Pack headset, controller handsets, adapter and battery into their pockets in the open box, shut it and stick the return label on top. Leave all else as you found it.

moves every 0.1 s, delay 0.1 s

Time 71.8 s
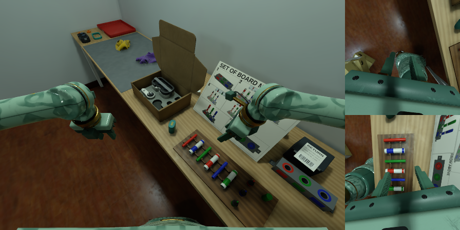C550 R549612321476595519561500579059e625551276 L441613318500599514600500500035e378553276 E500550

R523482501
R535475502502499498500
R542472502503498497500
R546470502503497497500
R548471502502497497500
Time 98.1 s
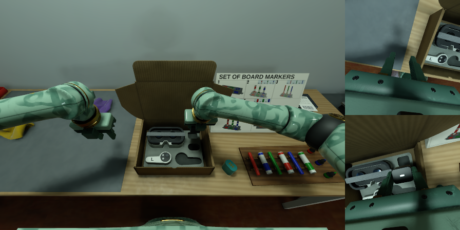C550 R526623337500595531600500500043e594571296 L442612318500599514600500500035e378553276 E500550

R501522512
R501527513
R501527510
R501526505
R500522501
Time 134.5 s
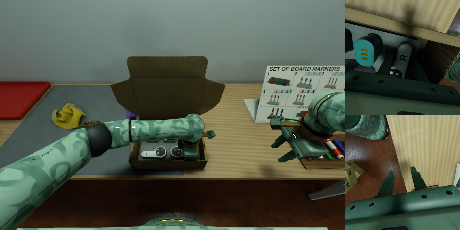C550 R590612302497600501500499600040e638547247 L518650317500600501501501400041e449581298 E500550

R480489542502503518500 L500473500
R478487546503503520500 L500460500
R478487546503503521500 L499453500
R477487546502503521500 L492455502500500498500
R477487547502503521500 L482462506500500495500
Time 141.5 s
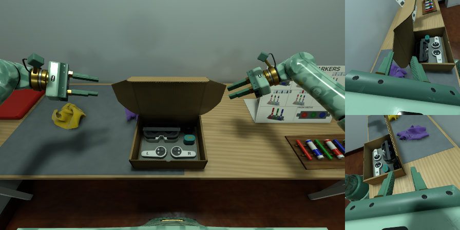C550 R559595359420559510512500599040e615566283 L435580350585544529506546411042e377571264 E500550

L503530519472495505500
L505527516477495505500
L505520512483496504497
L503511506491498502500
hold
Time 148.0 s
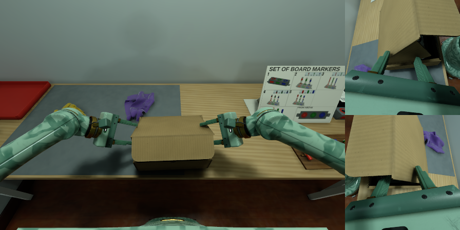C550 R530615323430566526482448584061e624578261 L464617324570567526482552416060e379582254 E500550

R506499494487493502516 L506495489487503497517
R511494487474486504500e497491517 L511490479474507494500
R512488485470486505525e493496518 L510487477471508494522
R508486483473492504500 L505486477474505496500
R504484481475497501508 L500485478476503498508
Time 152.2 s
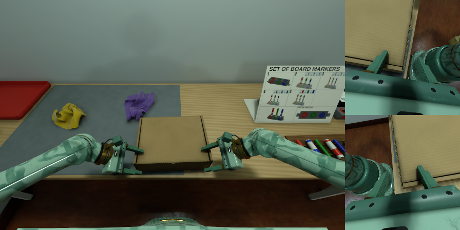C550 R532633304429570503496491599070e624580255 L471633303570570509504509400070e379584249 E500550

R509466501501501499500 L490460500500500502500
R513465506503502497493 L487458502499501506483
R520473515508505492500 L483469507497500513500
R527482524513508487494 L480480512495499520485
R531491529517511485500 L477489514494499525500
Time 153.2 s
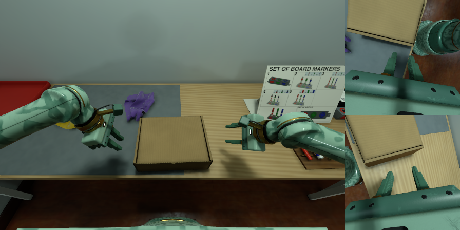C550 R556615324464579550510450586045e632566252 L455612311528596502504501400028e379568271 E500550

R533500531523512485500
R533500530523512486495
R532500530524512487500
R529500527523510488500
R522499520518508490500
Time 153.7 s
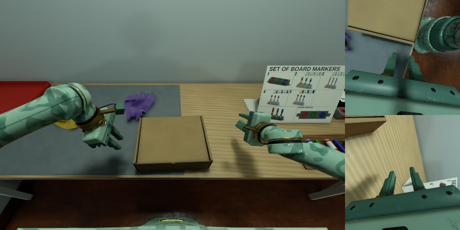C550 R573614342497555584509417555035e629575249 L454612311526597501504500400028e380568272 E500550

R514500513512506493500
R507501505
R502501501502501499497
R500500499500500500497
R500500499500500500500
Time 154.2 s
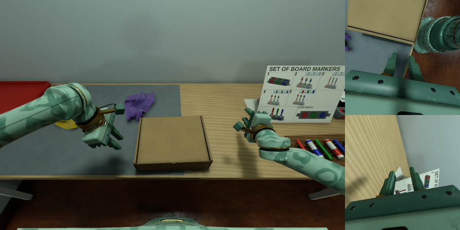C550 R580614348509537592504407537035e626581248 L454612311526597501504500400028e380568272 E500550

hold
hold
hold
B500499500
B500496500
R500500500 B501491500
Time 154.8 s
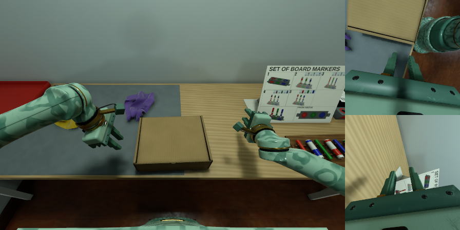C550 R580614348509537592504407537032e626581248 L454612311526597501504500400028e380568272 E500550

B502486500
L501500500 B502480500
B502475500
B503470500
B504466500
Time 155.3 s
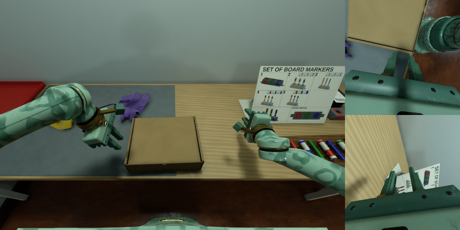C550 R580614348509537592504407537032e625581248 L454612311526597501504500400028e378568272 E500550

B504461500
B505457500
B505453500
B505449499
B505446499
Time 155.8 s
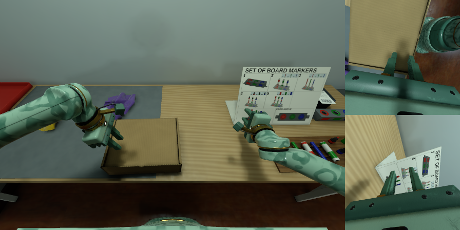C550 R580614348509537592504407537032e623581247 L454612311526597501504500400028e377568271 E500550

B506444500
B506442500
B507439500
B507438500
B507436500
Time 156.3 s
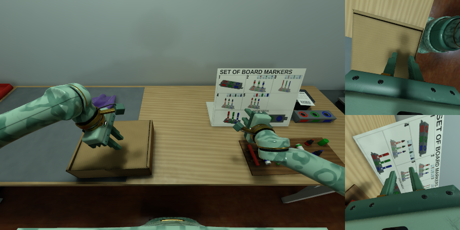C550 R580614348509537592504407537032e623581247 L454612311526597501504500400028e376568271 E500550

B506436500
B506436500
B506437500
B507438499
B507439499
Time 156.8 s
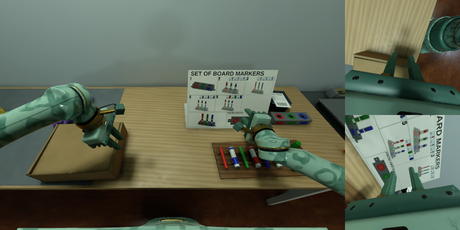C550 R580614348509537592504407537032e623581247 L454612311526597501504500400028e376568271 E500550

B506440500
B506443500
B506446500
B505449500
B505452500
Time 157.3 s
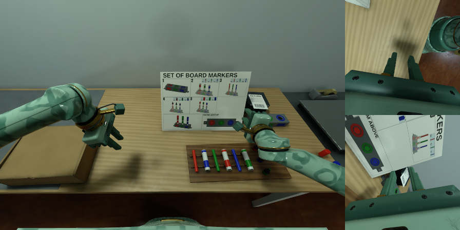C550 R580614348509537592504407537032e623581247 L454612311526597501504500400028e377568271 E500550

B505456500
B504460500
B503463500
B503468500
B503473499
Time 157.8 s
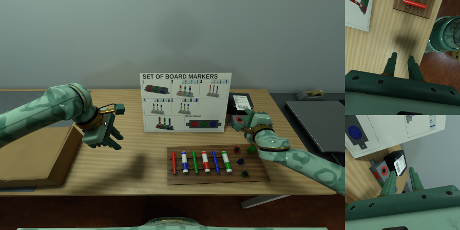C550 R580614348509537592504407537032e624581247 L454612311526597501504500400028e378568271 E500550

B503478499
B502483500
B501489500
B500494500
hold
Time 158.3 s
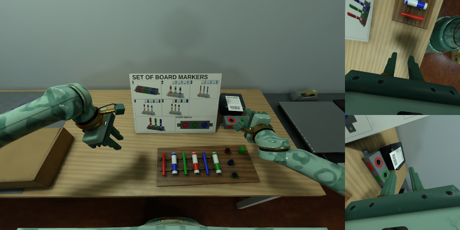C550 R580614348509537592504407537032e625581248 L454612311526597501504500400028e379568272 E500550

hold
hold
hold
hold
R502506506
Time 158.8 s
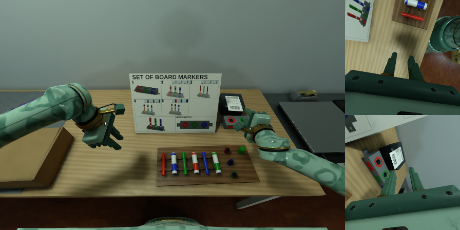C550 R580614348509537592504407537032e626581248 L454612311526597501504500400028e380568272 E500550

R505514514
R508521522
R510525526
R509522522
R507516516
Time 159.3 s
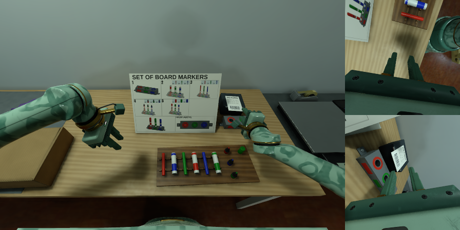C550 R584624358509537592504407537032e622585251 L454612311526597501504500400028e380568272 E500550

R503508508
hold
hold
hold
R500508509500499500500
R500517518
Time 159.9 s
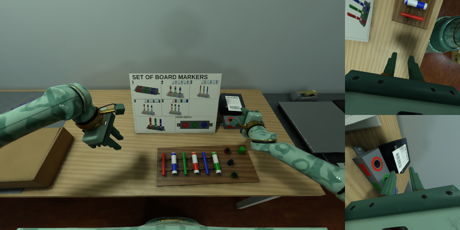C550 R585627361509537592504407537032e620587254 L454612311526597501504500400028e380568272 E500550

R500519523500499500500
R500516525
R501510524499499500500
R501504520
R501500512
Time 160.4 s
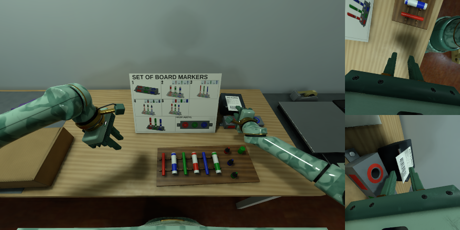C550 R585635374508537592503407537032e612591262 L454612311526597501504500400028e380568272 E500550

hold
hold
R500499499500500500468
hold
hold
hold
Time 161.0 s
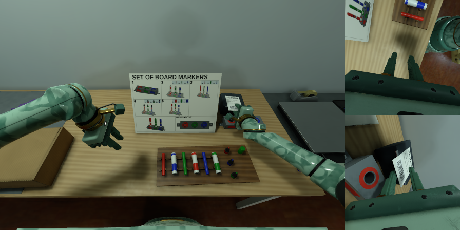C550 R586635377508538592503407538032e611591264 L454612311526597501504500400028e380568272 E500550

hold
hold
hold
hold
R500494496 L506495502
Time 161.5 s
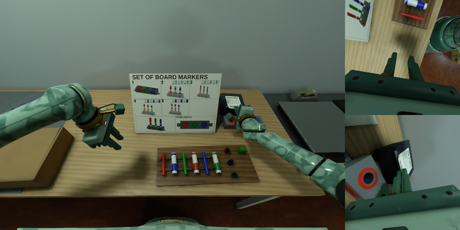C550 R586635377508537592504407537000e611591264 L454612311526597501504500400028e380568272 E500550

R499486492 L510492505
R499477488 L508494504
R499472486
R499464481e521481490 L500499499
R498459477e523477489
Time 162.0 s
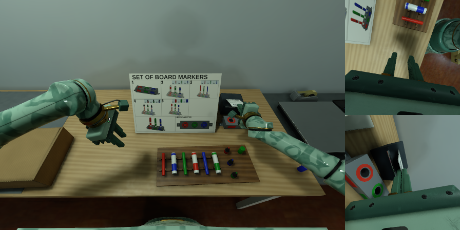C550 R585625371508538592503407538000e616587261 L457610313526597501504500400028e382568275 E500550

R494462473497497498500
R489469471492494495500
R480477467487489492500
R472484463483483491500
R466489463482479492500
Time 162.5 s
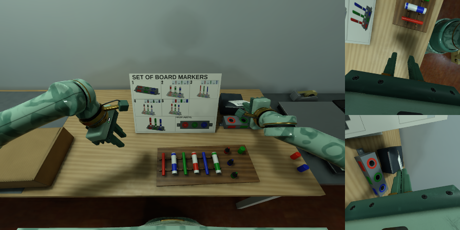C550 R578608355500550586490414550000e628573256 L457610313526597501504500400028e382568275 E500550

R461492465482476494500
R458495469484474496500
R454496472486473499500
R451497475489472502500
R449498477491471504500
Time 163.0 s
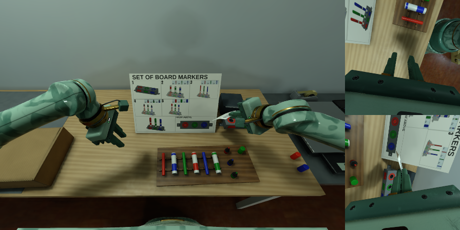C550 R556605337471573562456433560000e631564260 L457610313526597501504500400028e382568275 E500550

R447499480494471506500
R445499481496471509500
R445498482498471511500
R445498483500472513500
R444498483503473515500
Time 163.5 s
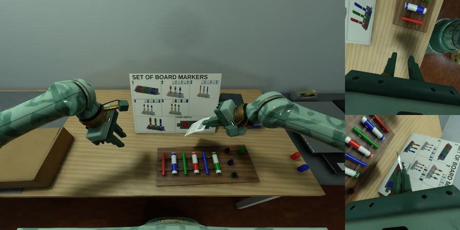C550 R528605326436571530439429536000e625567269 L457610313526597501504500400028e382568275 E500550

R445498483504475516500
R446497483505476518500
R449497484507478519500
R458497487506484517500
R470498491505490513500
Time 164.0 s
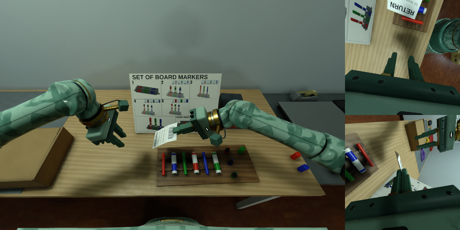C550 R500604317411545501455411504000e611580277 L457610313526597501504500400028e382568275 E500550

R484499496503495507500
hold
hold
hold
B500501500
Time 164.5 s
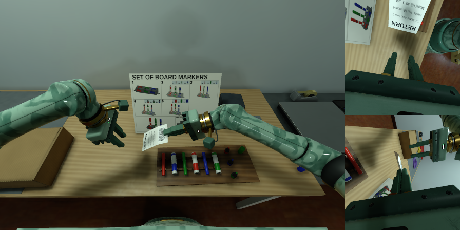C550 R494603316407537496463407498000e605587277 L457610313526597501504500400028e382568275 E500550

B500505500
B500510500
B500516500
B500522500
B500527500
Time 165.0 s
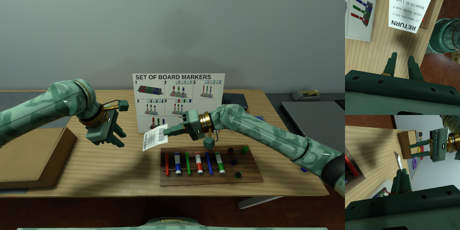C550 R494603316407537496463407498000e606587277 L457610313526597501504500400028e383568275 E500550

B500531500
B500536500
R499499499 B500540500
B499544500
B499548500
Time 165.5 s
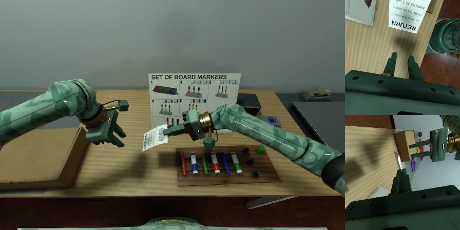C550 R494603316407537496463407498000e607587277 L457610313526597501504500400028e384568275 E500550

B500551500
B500553500
B500556500
B500557500
B500559500
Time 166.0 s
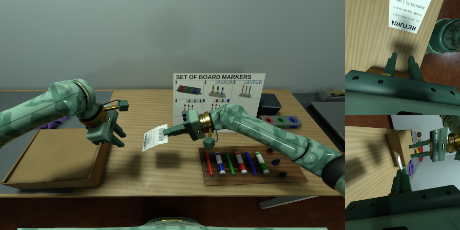C550 R494603316407537496463407498000e608587277 L457610313526597501504500400028e385568275 E500550

B500560500
B500560500
B499558500
B499558500
B500558499
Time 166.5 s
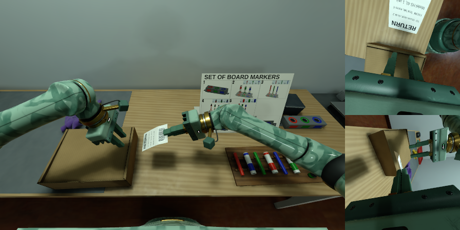C550 R494603316407537496463407498000e608587277 L457610313526597501504500400028e385568275 E500550

L499500500 B500555500
B500553500
B500549500
B500546500
B499543500
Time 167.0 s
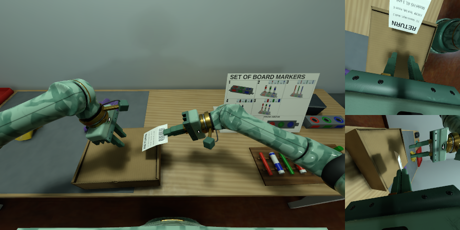C550 R494603316407537496463407498000e607587277 L457610313526597501504500400028e384568275 E500550

B499539500
B500535500
B500530500
B500525500
B500520500
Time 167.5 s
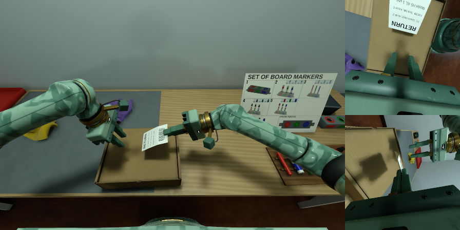C550 R494603316407537496463407498000e606587277 L457610313526597501504500400028e383568275 E500550

B500514500
B500509500
hold
hold
hold
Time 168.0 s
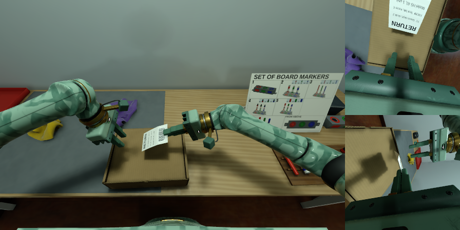C550 R494603316407537496463407498000e605587277 L457610313526597501504500400028e382568275 E500550

hold
hold
R497511499 L506507500
R495523498 L513514501
R494534498 L516518502
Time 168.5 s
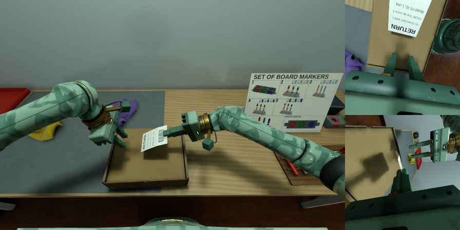C550 R493607316407537496463407498000e604588277 L459612313526597501504500400028e383569275 E500550

R494539499 L516519502
R497536498 L516519502
R502529499500500499500 L516518502
R505524499 L515520501
R505520499 L514520500
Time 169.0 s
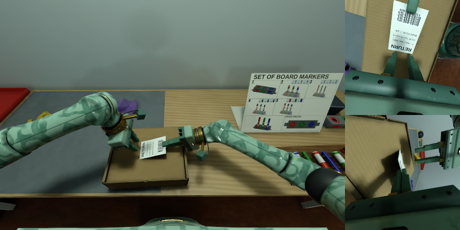C550 R492625315407538496463407498000e598596272 L468623314526597501504500400028e390576278 E500550

R503511500500500500500 L511518500
L508516500
L504515500
L502512499
L500507499
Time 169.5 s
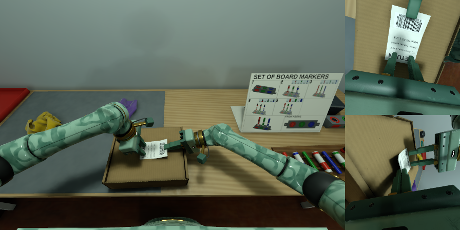C550 R493629315407537496463407499000e597598270 L472632314526597501504500400028e395583278 E500550

hold
hold
R500498500500500500510 L500502500
R501497500500500500512
R502498500 L500503500
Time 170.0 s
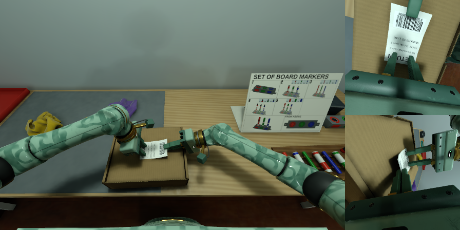C550 R493628315407537496463407498012e597598270 L472633314526597502504501400027e395583278 E500550

R506498501 L500502500
R516497501 L501497500
R526494501500500500509 L505493500
R536486500e527484492 L519492500
R541478498500500500517e533479491 L530496501
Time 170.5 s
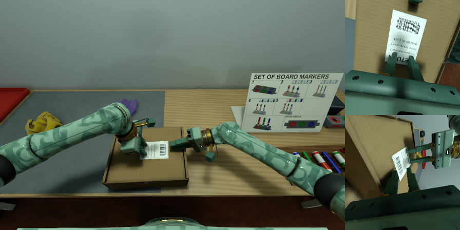C550 R502626316407538496462407498021e602596268 L474631314526597501505500400028e396583279 E500550

R539471491e534477487 L523504501
R532466482500499501518e534476483 L510510500
R527463475 L501507499
R525463473500500500510 L500502499
R520469478 L501498499
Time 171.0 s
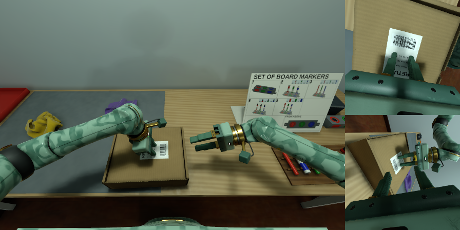C550 R520609307408538496462407498066e621582260 L482633315526596502504501400028e403586283 E500550

R514477484 L505493499
R507488491499499501500 L517492501
R502496497 L527497502
L522505501
L510509500e510509498
